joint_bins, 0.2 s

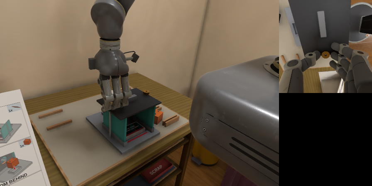R joints 22 45 37 118 -61 39 -133, 516 78 180, 0 0 -100, -100 9 0, 29, tips 0 -27 176, 30 25 178, 0 25 178, -30 24 178. Torso joints 977. Base. Camera 19 363 504, 69 -57 -45, -61 -79 7

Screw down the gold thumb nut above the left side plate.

131 131 132 127 122 131 96 49 128 128 128 128 128 128 128 128 128 128 128 128 128 128 128 128
